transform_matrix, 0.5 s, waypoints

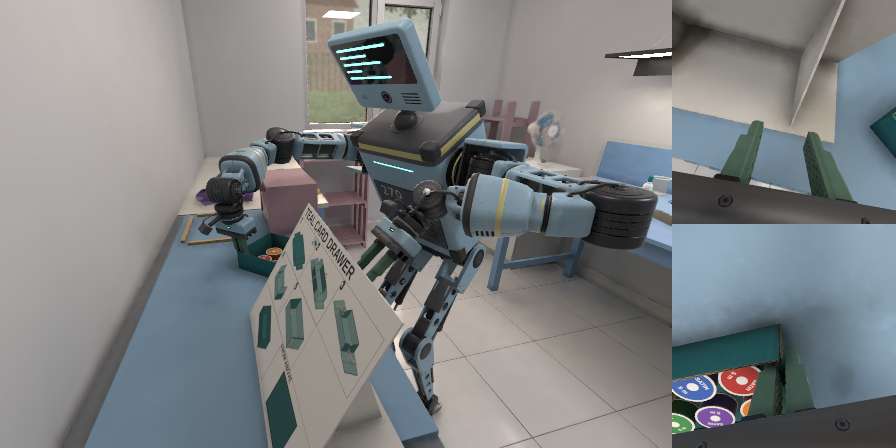R 612 -158 56, -17 -8 -98, 45 -89 -1, 6. L 486 248 145, 68 -20 -70, -28 -96 0, 40. Base. Camera 895 709 509, -54 -75 -38, -81 58 1
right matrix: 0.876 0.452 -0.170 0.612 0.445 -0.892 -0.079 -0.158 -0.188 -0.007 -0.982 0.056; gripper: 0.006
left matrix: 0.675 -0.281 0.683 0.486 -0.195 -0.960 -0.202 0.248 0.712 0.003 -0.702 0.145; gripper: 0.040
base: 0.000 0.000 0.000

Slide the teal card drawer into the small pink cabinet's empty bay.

right matrix: 0.936 0.305 -0.177 0.599 0.300 -0.952 -0.059 -0.191 -0.186 0.002 -0.983 0.224
